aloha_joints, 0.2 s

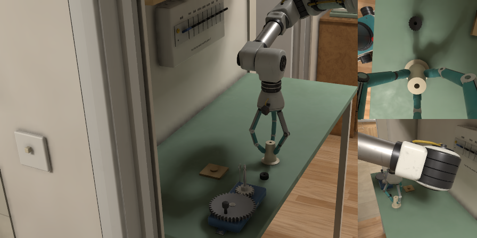R joints 68 63 -94 120 -111 76 -70, 349 -220 47, 0 0 -100, 65 -76 0, 28, tips 0 -21 198, 17 10 199, -18 10 198. Torso joints 480. Base. Camera 562 1262 844, 4 -91 -42, -100 -2 -6
[1.191, 1.093, -1.639, 2.096, -1.943, 1.318, -1.219, 0.16, 0.000, -0.021, 0.198, 0.017, 0.010, 0.199, -0.018, 0.010, 0.198, 0.480, 0.000, 0.000, 0.000]

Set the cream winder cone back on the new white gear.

[1.251, 1.073, -1.593, 2.128, -1.870, 1.401, -1.186, 0.07, 0.000, -0.009, 0.195, 0.001, 0.000, 0.193, -0.002, 0.002, 0.193, 0.480, 0.000, 0.000, 0.000]
